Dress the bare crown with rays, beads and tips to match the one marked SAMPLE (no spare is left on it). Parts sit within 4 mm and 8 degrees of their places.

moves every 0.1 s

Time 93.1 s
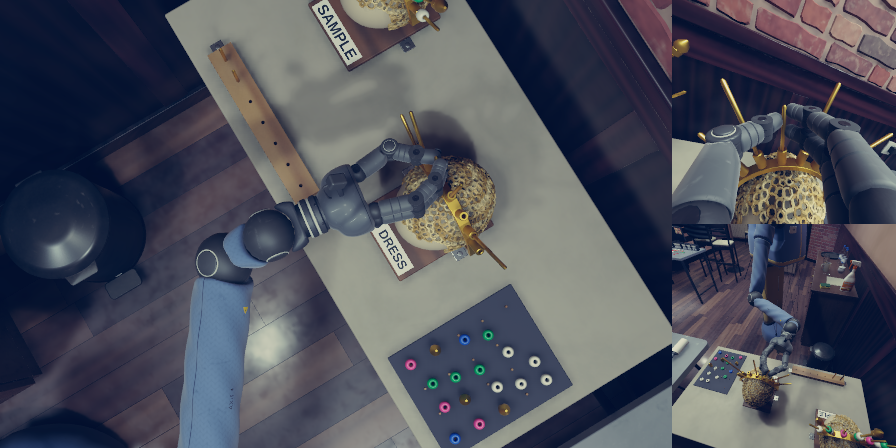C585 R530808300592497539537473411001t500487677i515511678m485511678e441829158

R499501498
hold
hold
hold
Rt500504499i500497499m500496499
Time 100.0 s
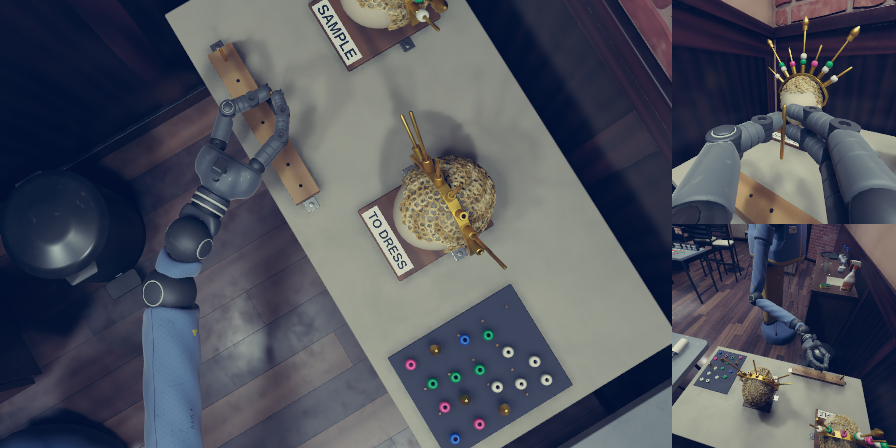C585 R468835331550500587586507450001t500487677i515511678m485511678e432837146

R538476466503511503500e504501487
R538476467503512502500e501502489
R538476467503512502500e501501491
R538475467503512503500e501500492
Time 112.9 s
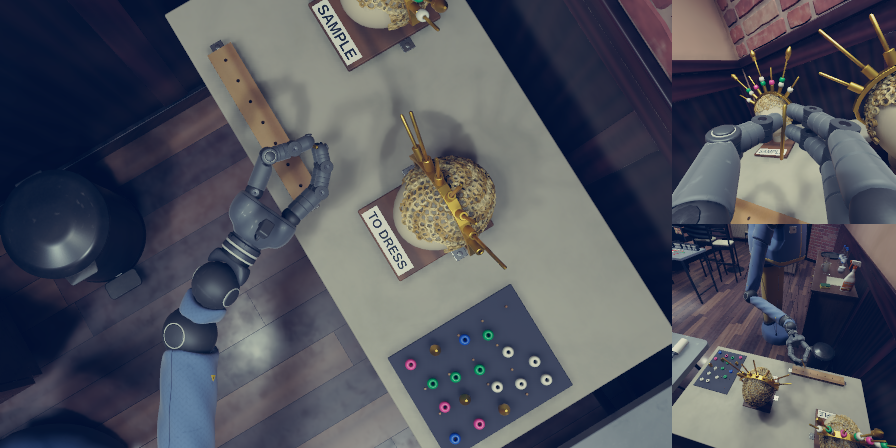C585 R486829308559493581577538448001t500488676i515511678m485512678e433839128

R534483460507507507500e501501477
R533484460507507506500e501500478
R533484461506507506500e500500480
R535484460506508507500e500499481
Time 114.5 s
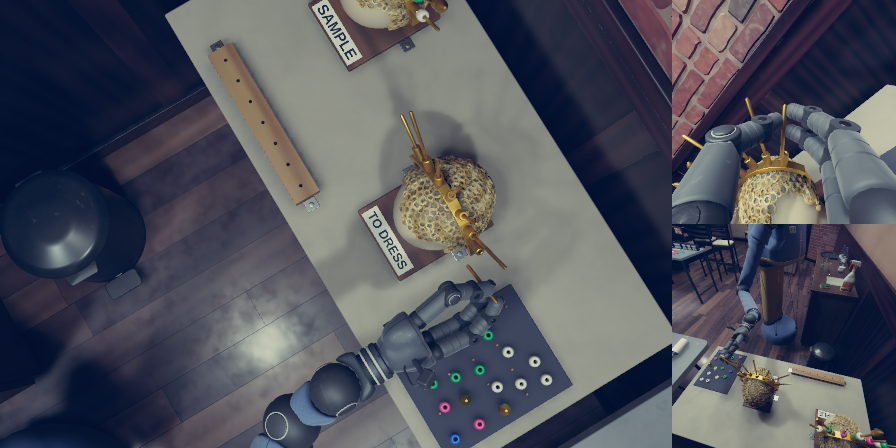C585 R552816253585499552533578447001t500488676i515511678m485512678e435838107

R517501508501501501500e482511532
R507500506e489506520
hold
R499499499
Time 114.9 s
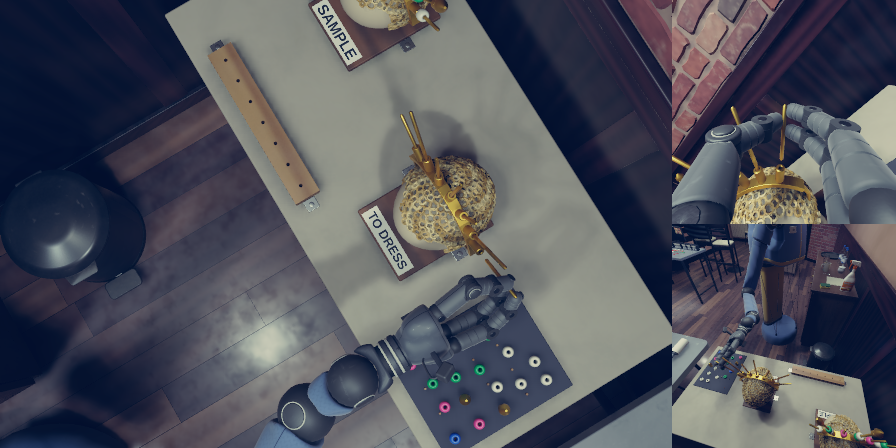C585 R557816255586499551532578447001t500488676i515511678m485512678e430841115

hold
hold
hold
hold
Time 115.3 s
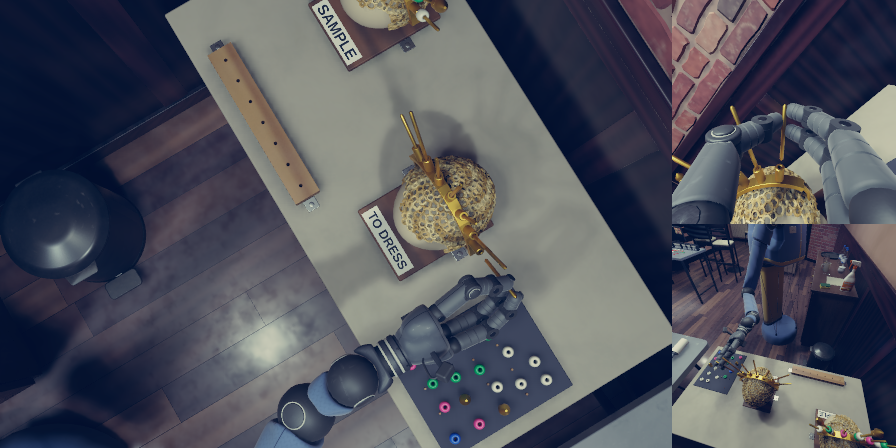C585 R557817255586499551532578447001t500488676i515511678m485512678e430841115

hold
hold
R498499501
R497500503
R496501504500501500500
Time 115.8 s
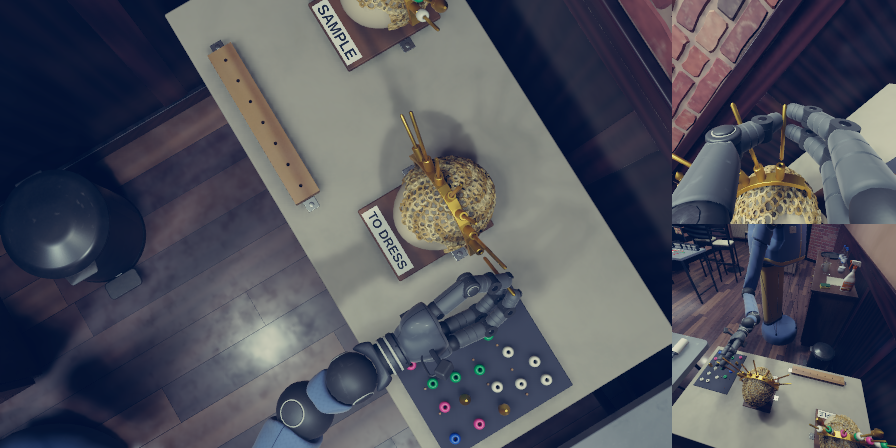C585 R556817256586499551532578447001t500488676i515511678m485512678e429841116

R496500504
R497500504
R498501502t500507497i500493497
R498501501
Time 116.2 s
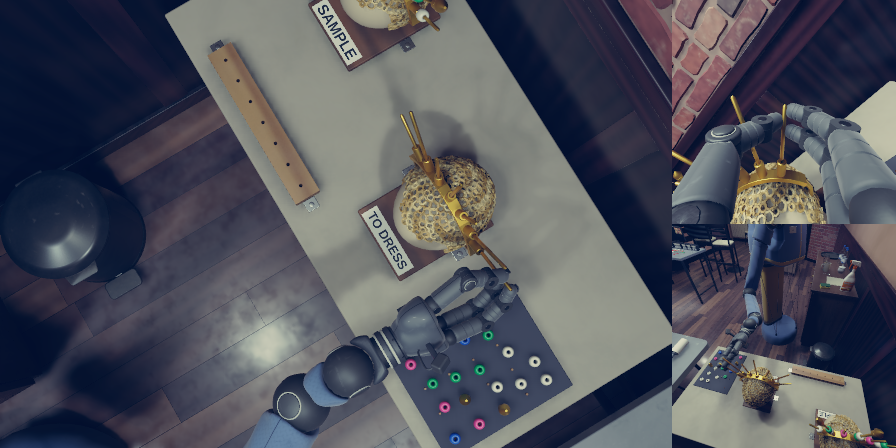C585 R555818258586500550532578447001t500488676i515511678m485512678e428842118

hold
R498498500
R498499500
R498499500
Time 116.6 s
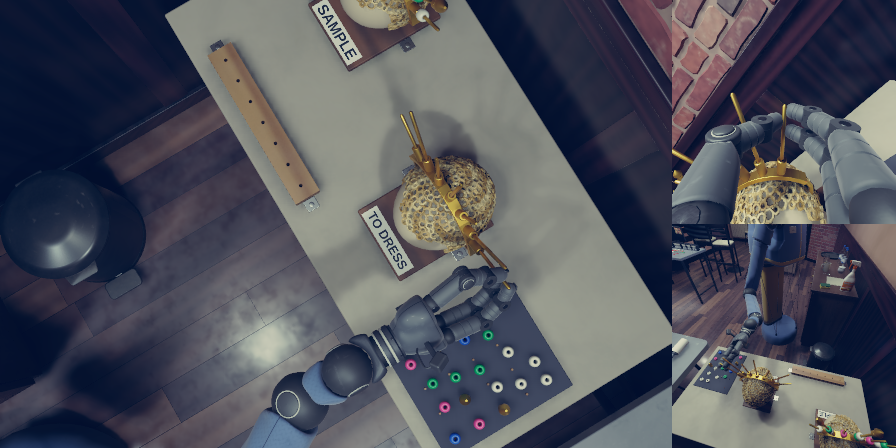C585 R555819258586500550532578447001t500488676i515511678m485512678e428842119

R498499500
R498499500
R498500501
R498501502
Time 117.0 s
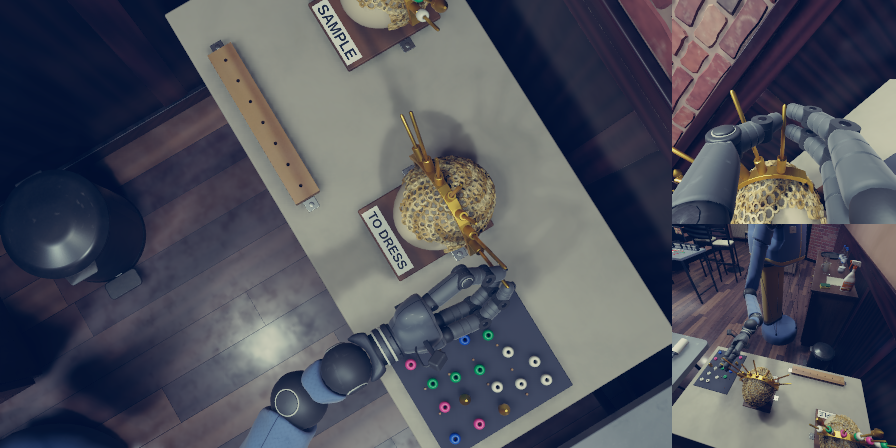C585 R555819259586499550532578447001t500488676i515511678m485512678e427842119

R497501503
R496501503
R496502503
R497502503
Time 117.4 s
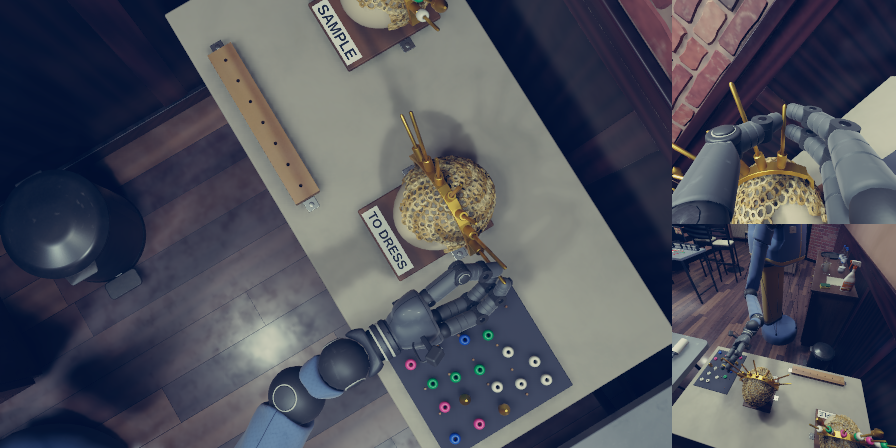C585 R554821260586500550532578447001t500488676i515511678m485512678e427842121

R497502503
R496501503
R496501503
R497501502e503499502
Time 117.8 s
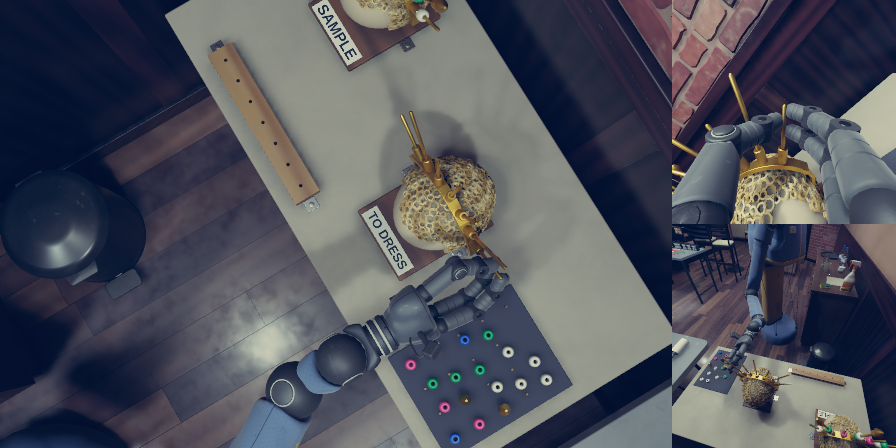C585 R553822262586500550532578447001t500488676i515511678m485512678e426843122

R498500501
hold
hold
Rt500506498i500494498
Rt500503499i500497499m500497499
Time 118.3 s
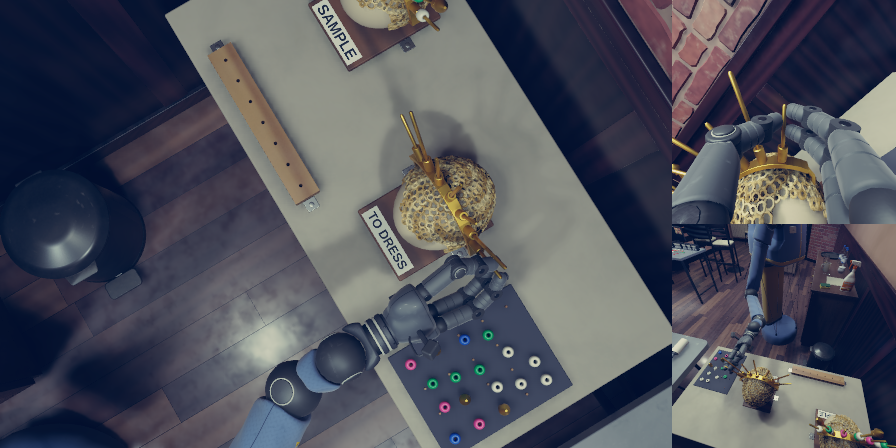C585 R553823262586499550532578447001t500487676i515511678m485512678e426843122

Rt500499500i500501500m500501500
Rt500498500i500502500m500502500
Rt500497500i500503500m500503500
Rt500496500i500504500m500504500
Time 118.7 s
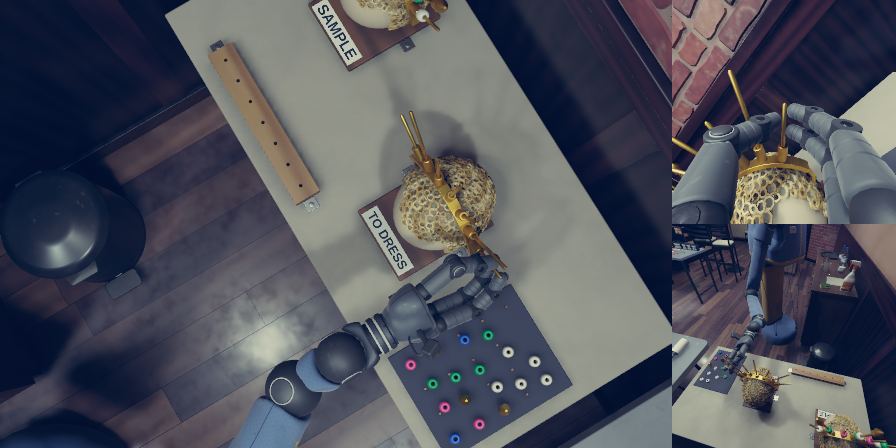C585 R553823263586500550532578447007t500485677i515514678m485514678e426843122

Rt500495500i500506500m500505500
Rt500496500
hold
hold
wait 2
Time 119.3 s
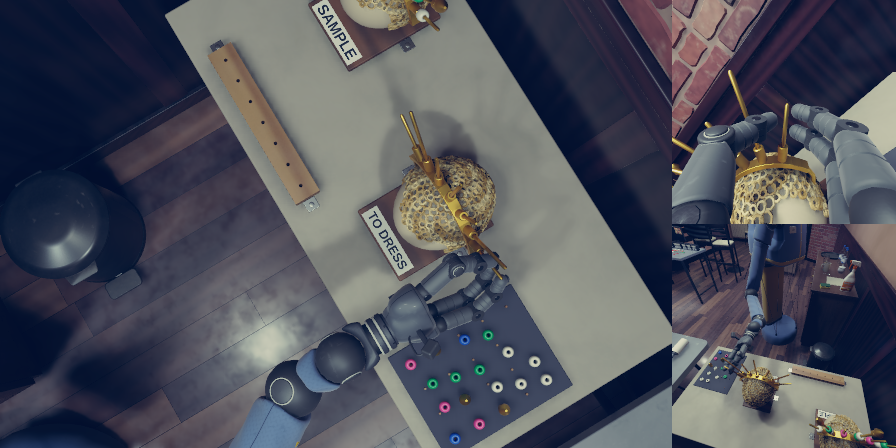C585 R553823262586500550532578447016t500480677i515519678m485519678e426843122

R488498492t500498500i500502500m500502500
R478498485499500500500
R474501480496501501500
R480502479493502503500e493502482
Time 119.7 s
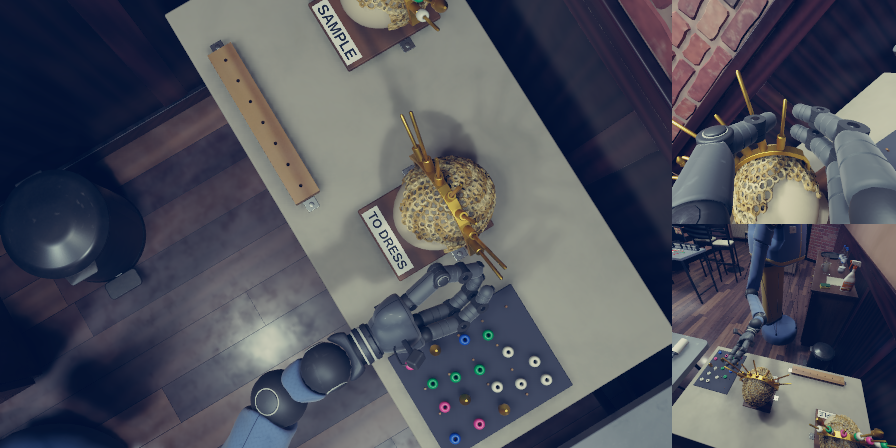C585 R546823258587502550531577444019t500478677i515521678m485520678e421845117

R493508481488503504500
R506511484484503505500
R512513487483504506500
R512512487483504506500
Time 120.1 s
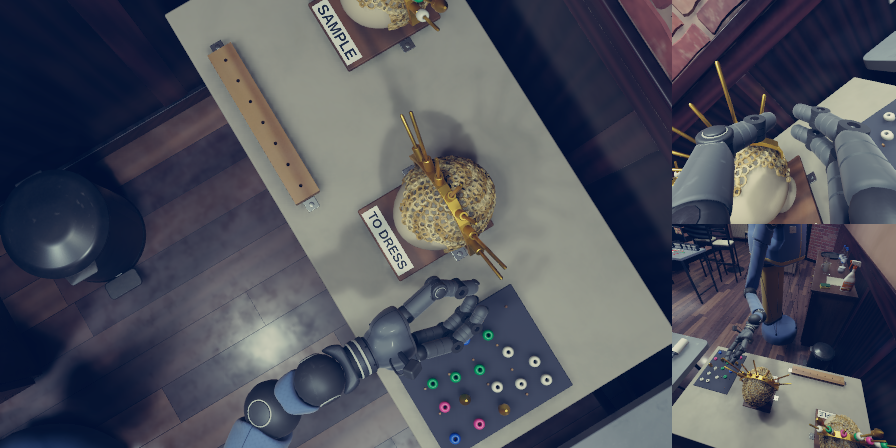C585 R546829251588517545523566429020t500478677i515521678m485521678e424843114

R512510487482504506500e518493508
R512510487482504506500e521491509
R512511487483505506500e521490512
R512511487483505506500e523489514
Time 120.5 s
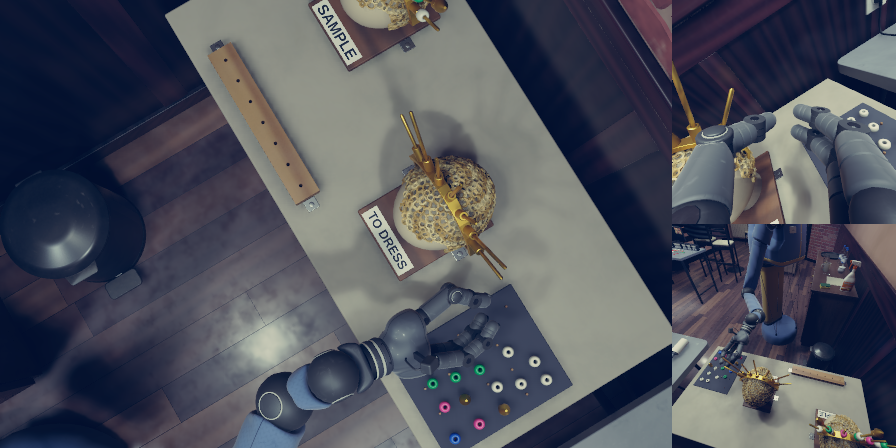C585 R552835245588534533514548413020t500478677i515521678m485521678e431840116

R512511488482505506500e526487514
R513512488482504506500e529485515
R513511488482504506500e532482515
R512512488483505507500e534479516
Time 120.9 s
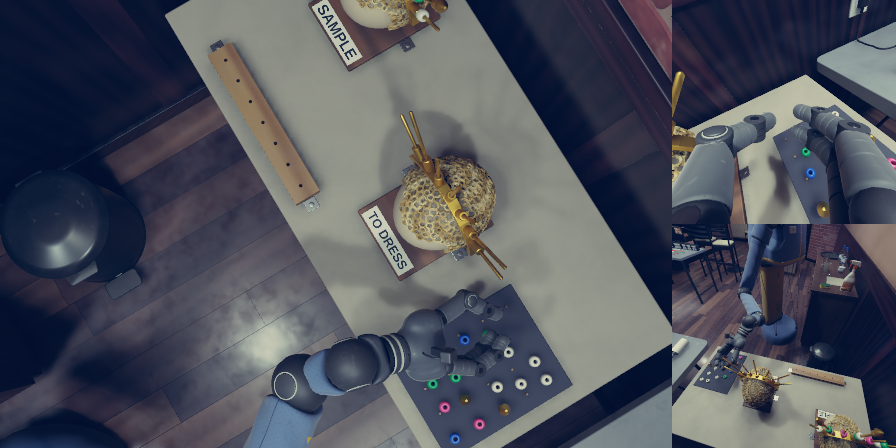C585 R557841240586548518506525403020t500478677i515521678m485521678e443834121

R512511488483505507500e537475517
R512512488482505507500
R512512488482504506500
R513511488482504506500
